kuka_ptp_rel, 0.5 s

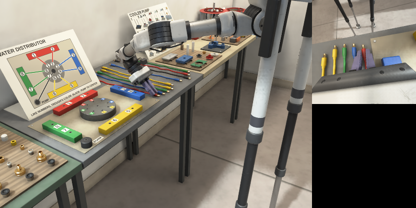R joints -56 86 118 74 -117 -101 -29, 631 171 19, -68 -18 -71, -25 97 0, 12. Torso joints 681. Base. Camera -303 1047 641, 64 -61 -47, -70 -72 -2

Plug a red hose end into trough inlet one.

PTP_REL {A1 -2.62, A2 7.78, A3 -2.81, A4 10.24, A5 0.26, A6 1.76, A7 -5.73}
GRIP(0.0)
SET_torso({t1 -2.0})
